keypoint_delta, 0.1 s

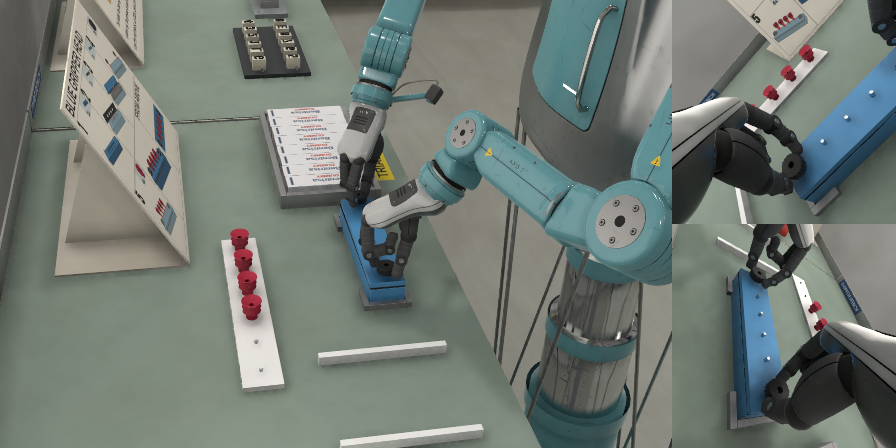R 58 747 1247, 0 100 0, -47 0 -88, 11, tips 16 29 124, 15 65 125, 6 45 62. L 92 745 1059, 0 100 0, 100 0 8, 3, tips 0 -35 124, 29 -62 126, 7 -45 69. Base. Camera 805, 2 54 84, 100 -3 0

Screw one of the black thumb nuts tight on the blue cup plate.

R500501500495499491504499510t500511497i502488497m500500500 L500501500505499500496499499t499504500i500496499m500500499
